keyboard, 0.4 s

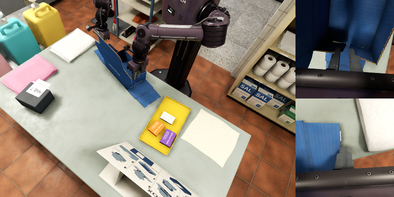R -229 875 935, -13 98 -12, -69 0 73, 0. L 7 816 647, -9 99 -8, 70 13 70, 19. Base. Camera 1749, 8 85 53, 100 -9 0

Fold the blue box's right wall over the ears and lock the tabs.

R> r5 w2 k20 e5 l9 L> z3
